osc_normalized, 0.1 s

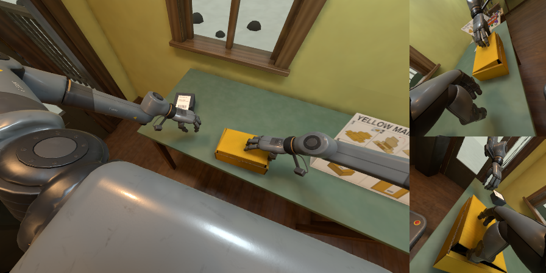R 412 -120 125, 3 1 -100, 20 98 2, 76, tips 17 13 124, 30 110 120, 6 101 119, -16 88 121. L 426 220 119, 5 -10 -99, -47 88 -11, 30, tips 16 -24 123, 26 -70 125, 6 -70 125, -15 -70 121. Base. Head 21 60. Camera 105 24 686, 47 18 -86, 36 -93 0

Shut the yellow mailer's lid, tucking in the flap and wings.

[0.000, 0.000, 0.000, 0.000, -0.003, -0.003, -0.52, 0.000, 0.000, 0.000, 0.000, 0.000, 0.000, 0.000, 0.000, 0.000, 0.000, 0.000, 0.000, 0.005, 0.005, 0.000, 0.005, 0.005, 0.002, 0.38, 0.000, 0.000, 0.000, 0.000, 0.000, 0.000, 0.000, 0.000, 0.000, 0.000, 0.000, 0.000, 0.000, 0.000, 0.000, 0.000, 0.000]
